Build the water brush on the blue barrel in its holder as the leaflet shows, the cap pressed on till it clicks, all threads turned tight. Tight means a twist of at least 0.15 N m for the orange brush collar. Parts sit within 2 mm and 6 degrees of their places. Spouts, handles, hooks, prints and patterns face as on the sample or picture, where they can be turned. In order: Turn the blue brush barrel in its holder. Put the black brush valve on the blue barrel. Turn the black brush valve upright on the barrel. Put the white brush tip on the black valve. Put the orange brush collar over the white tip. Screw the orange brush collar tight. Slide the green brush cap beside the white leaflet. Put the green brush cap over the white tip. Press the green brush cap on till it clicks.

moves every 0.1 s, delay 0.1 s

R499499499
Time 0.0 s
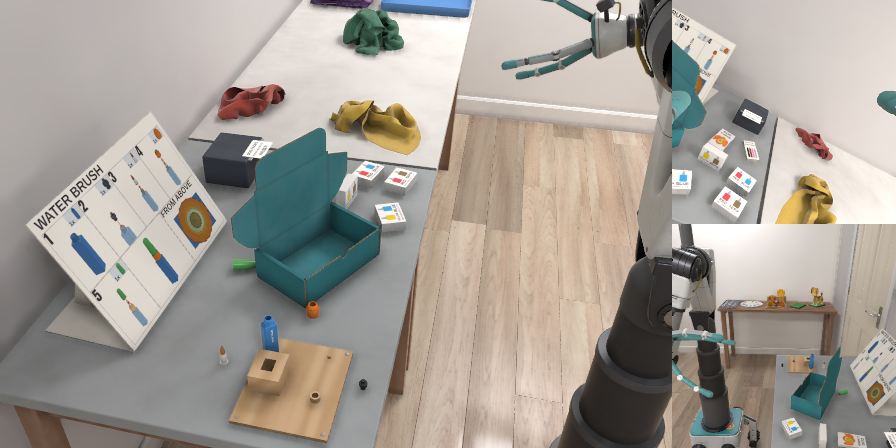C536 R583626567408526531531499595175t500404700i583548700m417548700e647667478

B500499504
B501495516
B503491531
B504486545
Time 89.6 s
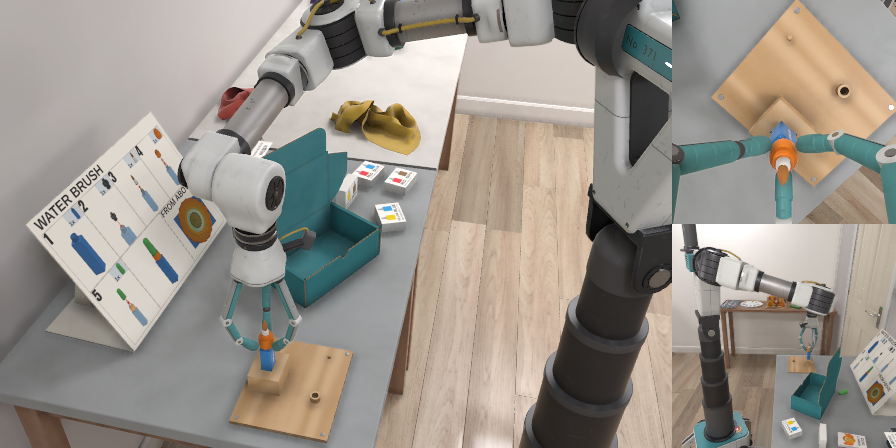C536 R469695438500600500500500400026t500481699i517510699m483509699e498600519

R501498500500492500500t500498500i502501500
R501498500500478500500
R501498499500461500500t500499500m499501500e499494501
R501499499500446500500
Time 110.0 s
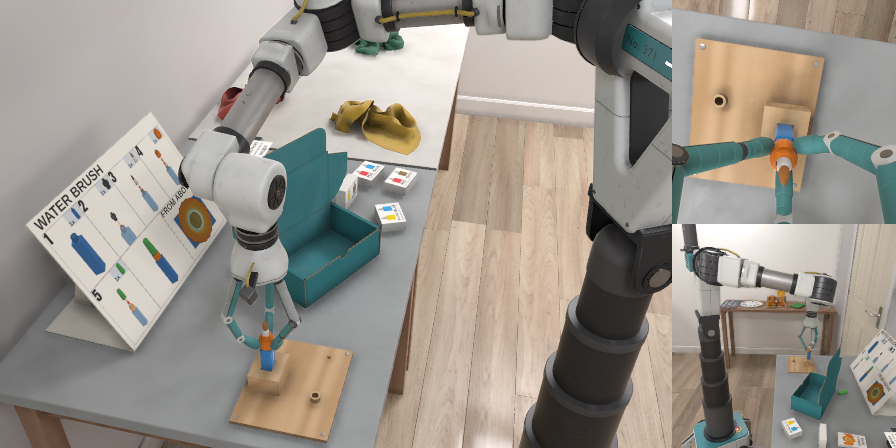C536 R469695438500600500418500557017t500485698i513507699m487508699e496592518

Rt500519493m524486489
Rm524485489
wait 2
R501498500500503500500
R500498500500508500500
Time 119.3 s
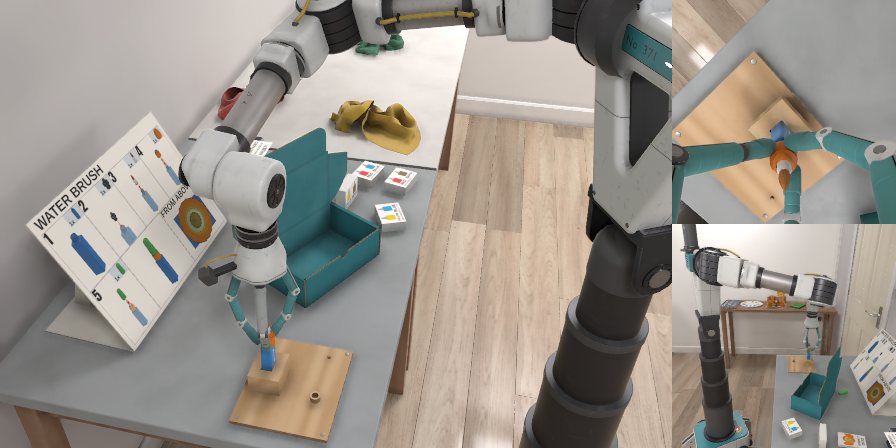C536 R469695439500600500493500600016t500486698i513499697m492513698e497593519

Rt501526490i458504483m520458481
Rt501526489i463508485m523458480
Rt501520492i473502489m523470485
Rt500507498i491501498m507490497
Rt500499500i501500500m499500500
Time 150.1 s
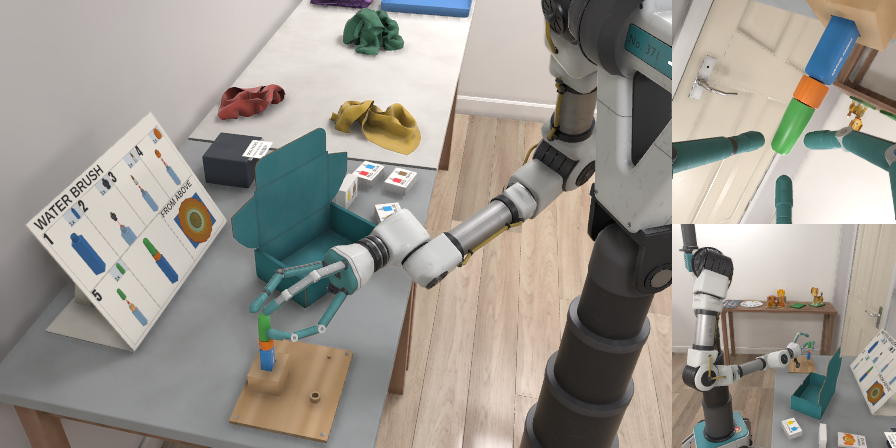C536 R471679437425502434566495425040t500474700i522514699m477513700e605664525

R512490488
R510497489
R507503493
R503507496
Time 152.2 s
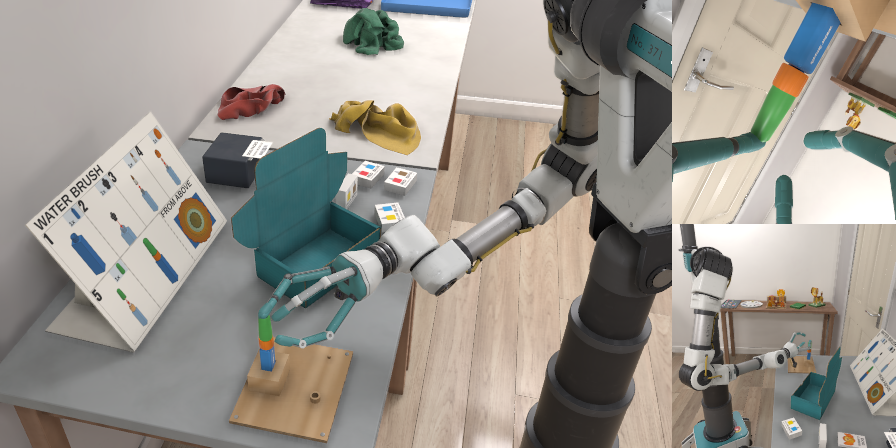C536 R474681434425500434566497425039t500475699i523514699m477513700e608665521

R501501498
R501495497
R501492497t500497500
R501491497
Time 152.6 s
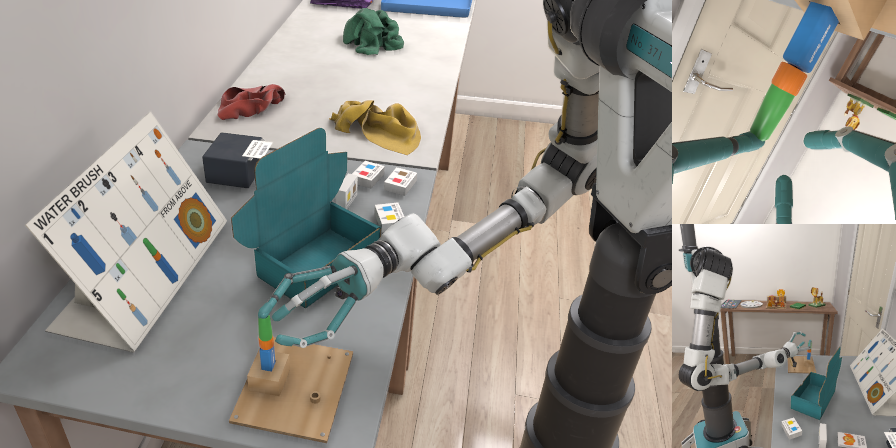C536 R474681434425502434566496425040t500474700i523514699m477513700e608664522

hold
R501495498t500501500
Rt500502500
hold
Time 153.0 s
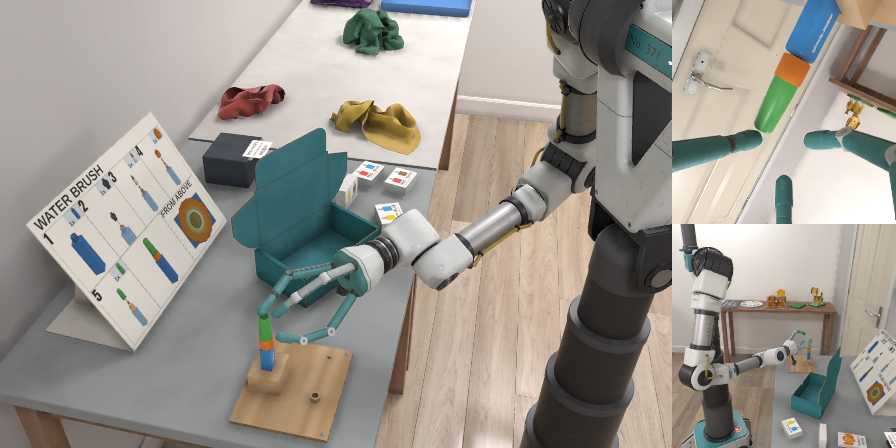C536 R474679434425502434566495425041t500472700i523514699m477513700e608664522

hold
hold
R502495500t500495500i505502500m495503500
R505491503t500489500i510505500m490506500
R512483509t500487500i512507500m488507500
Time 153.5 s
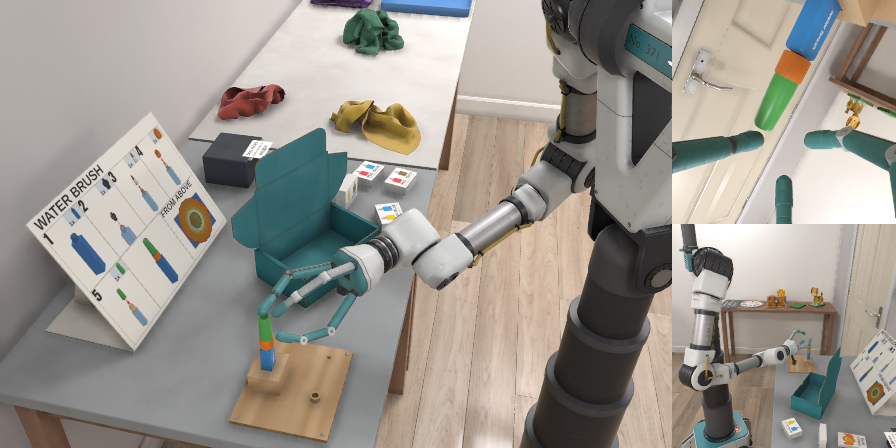C536 R474678434425502434566495425043t500472700i524514699m476514700e608664523

R520478516t500491500i508505500
R527473523
R531472526
R528476523
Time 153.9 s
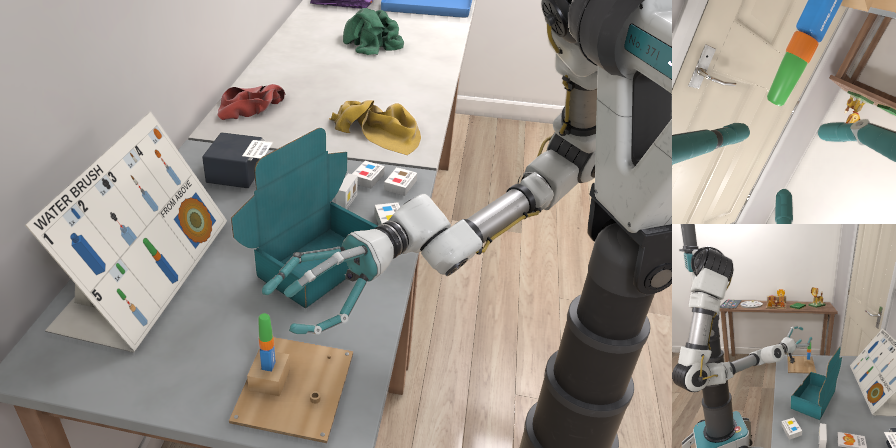C536 R481671439425503434566495425069t500459700i535521699m465520700e616658530

R521482517
R513489509
hold
hold
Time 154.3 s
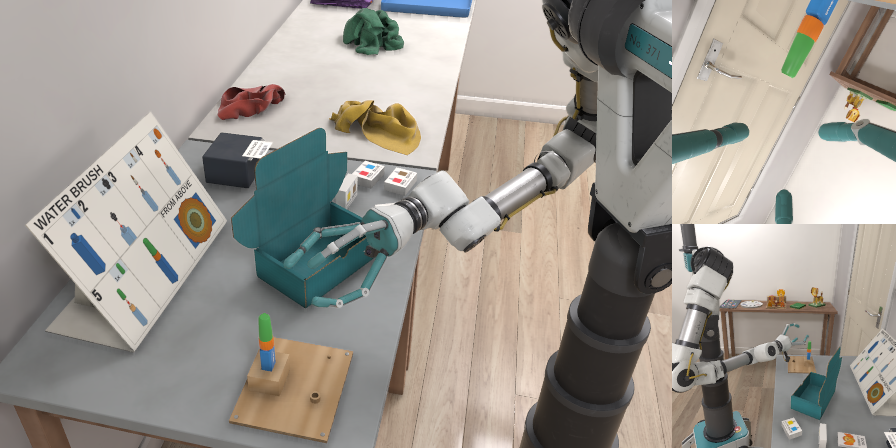C536 R487666445425503434566495425069t500459700i535521699m464521700e621654535

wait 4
R500500499
hold
R499500499
hold
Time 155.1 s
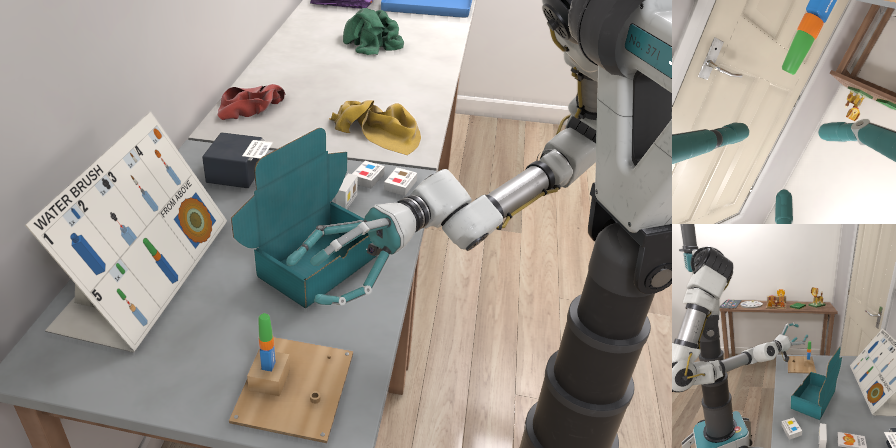C536 R487666445425502434566495425069t500459700i535521699m464521700e621654534

hold
hold
hold
hold
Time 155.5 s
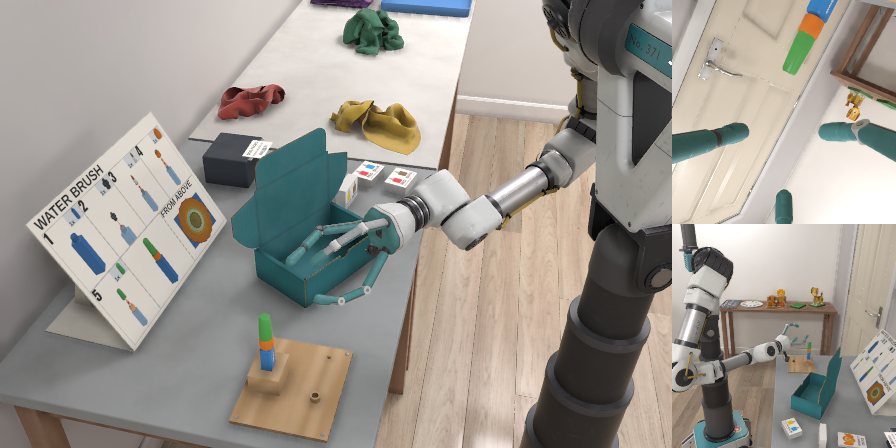C536 R487666445425502434566495425069t500459700i535521699m464521700e621654534

hold
hold
hold
hold
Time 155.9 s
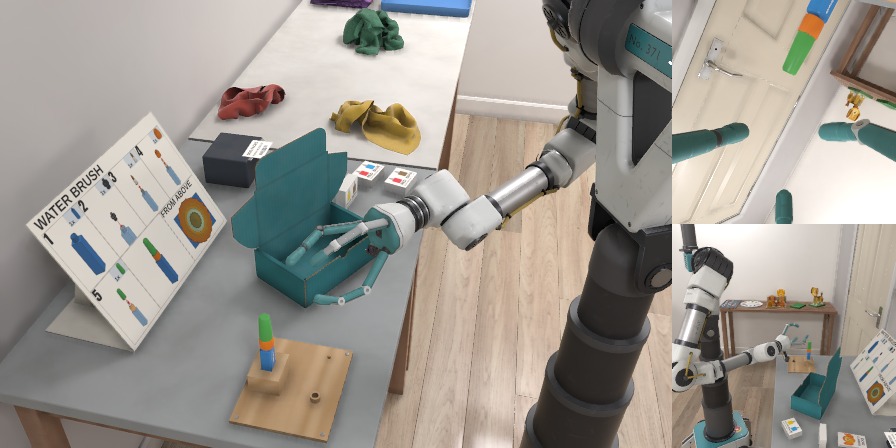C536 R487666445425502434566495425069t500459700i535521699m464521700e621654534

hold
hold
hold
hold
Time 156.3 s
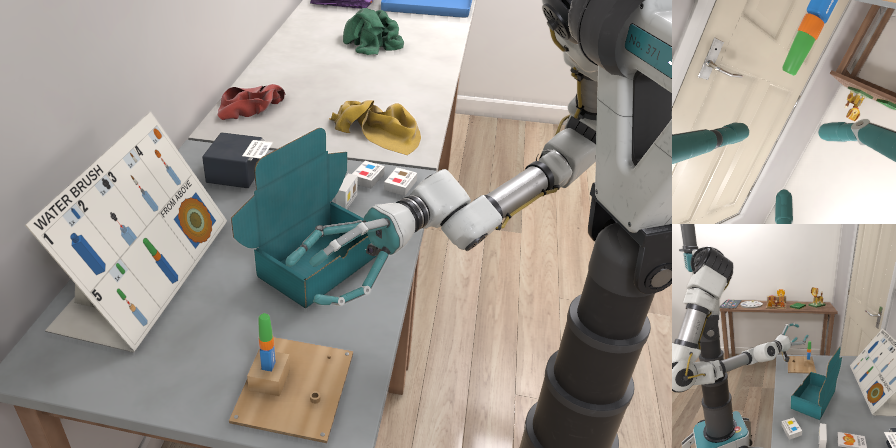C536 R487666445425502434566495425069t500459700i535521699m464521700e621654534

done
